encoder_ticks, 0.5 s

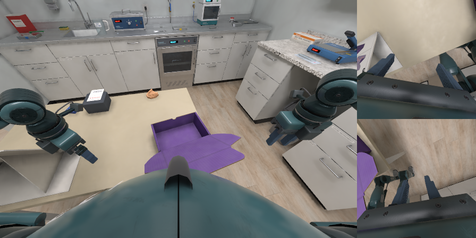R joints 76 84 -75 131 91 -93 46, 319 -332 992, -1 0 -100, 0 -100 0, 40. L joints 86 88 -91 136 85 -87 21, 297 330 961, 0 1 -100, -46 -89 -1, 105. Torso joints 420. Base. Head 0 49. Camera 108 0 1345, 66 0 -75, 0 -100 0
2916,3007,1200,3536,3080,994,2575,40,3022,3045,1008,3593,3018,1064,2283,105,420,0,0,2048,2048,2601

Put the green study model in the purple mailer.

2917,3004,1200,3535,3080,992,2577,40,3021,3047,1008,3592,3018,1065,2280,105,420,2,8,2035,2050,2601
